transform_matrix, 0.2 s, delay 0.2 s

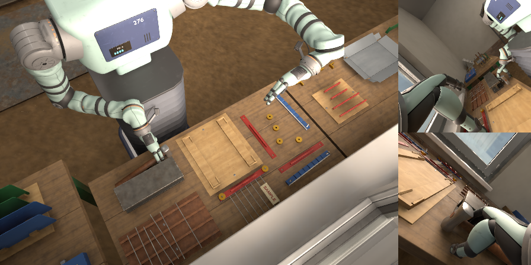R 307 -74 20, 15 9 -99, 98 -14 14, 42, tips 12 12 105, 18 66 105, 4 67 106. L 437 313 293, 1 -44 -90, -16 89 -43, 81, tips 13 11 103, 18 -86 105, 3 -90 105. Base. Camera 708 -135 1001, -37 22 -90, 52 85 0
right matrix: 0.123 0.981 0.149 0.307 0.987 -0.137 0.086 -0.074 0.105 0.136 -0.985 0.020; gripper: 0.042; thumb: 0.012 0.012 0.105; index: 0.018 0.066 0.105; middle: 0.004 0.067 0.106
left matrix: -0.987 -0.159 0.006 0.437 -0.146 0.888 -0.437 0.313 0.064 -0.432 -0.900 0.293; gripper: 0.081; thumb: 0.013 0.011 0.103; index: 0.018 -0.086 0.105; middle: 0.003 -0.090 0.105
base: 0.000 0.000 0.000

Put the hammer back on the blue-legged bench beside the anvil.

right matrix: 0.124 0.981 0.147 0.306 0.987 -0.137 0.085 -0.074 0.103 0.135 -0.985 0.081; thumb: 0.013 0.012 0.105; middle: 0.004 0.066 0.105
left index: 0.018 -0.090 0.104
